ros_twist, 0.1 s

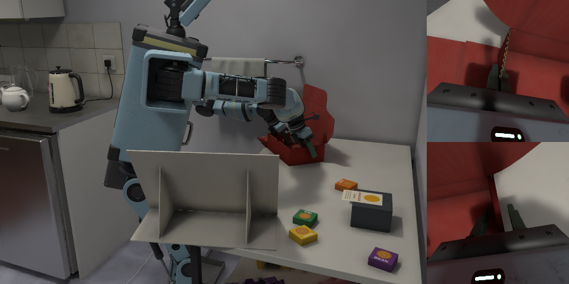R 598 4 45, 44 -10 -89, 12 -98 17, 42. L 575 236 23, 55 6 -83, 10 -100 -1, 2. Base. Camera -4 -1497 641, 12 94 -32, 99 -14 -3

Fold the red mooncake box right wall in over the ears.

right_twist: {linear: {x: -0.013, y: -0.002, z: 0.008}, angular: {x: 0.31, y: 0.55, z: -0.03}}
right_gripper: {position: 0.035}
left_twist: {linear: {x: 0.000, y: 0.000, z: 0.000}, angular: {x: 0.00, y: 0.00, z: 0.00}}
left_gripper: {position: 0.000}
cmd_vel: {linear: {x: 0.000, y: 0.000}, angular: {z: 0.00}}
